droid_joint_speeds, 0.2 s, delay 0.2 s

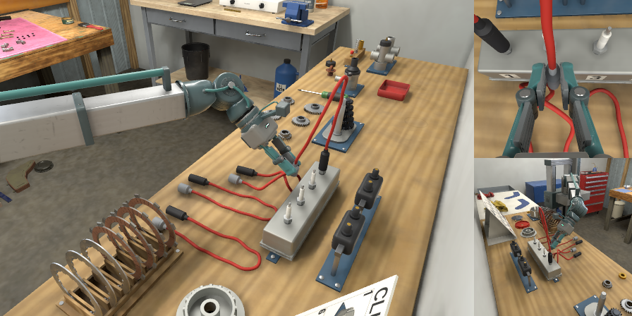R joints 41 89 171 171 -41 -62 -112, 646 -699 959, -3 -74 -67, -99 11 -8, 15. Torso joints 634. Base. Camera -3 -822 1438, 76 30 -58, 37 -93 0

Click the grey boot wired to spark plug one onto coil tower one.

[0.17, 0.00, 0.070, 0.070, 0.16, 0.35, -0.49, 1.00, 0.000, 0.000, 0.000, 0.00]
